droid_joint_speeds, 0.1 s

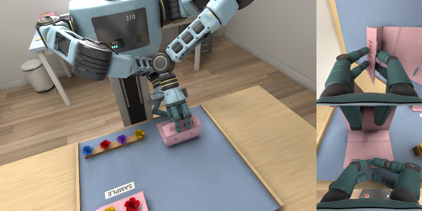R joints 90 -19 -123 109 -137 96 50, 345 88 864, 77 0 -64, -1 -100 0, 0, tips 1 0 132, 19 13 106, -19 13 105, -19 -13 105. L joints 116 24 -132 131 -136 68 -58, 451 88 924, 67 0 -75, -75 1 -67, 0, tips 19 7 132, 19 -8 130, -19 -8 130, -19 12 128. Torso joints 692. Base. Camera 832 -86 1411, -71 19 -67, 33 94 -9

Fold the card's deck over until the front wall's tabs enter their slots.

[0.00, 0.00, 0.00, 0.00, 0.00, 0.00, 0.00, 0.98, 0.000, 0.000, 0.000, 0.000, 0.000, 0.000, 0.000, 0.000, 0.000, 0.000, 0.000, 0.000, 0.08, 0.08, 0.08, -0.25, 0.60, -0.30, -0.50, 0.97, 0.000, 0.019, 0.002, 0.000, -0.019, 0.001, 0.000, -0.018, 0.001, 0.000, 0.025, 0.005, 0.000, 0.000, 0.000, 0.00]
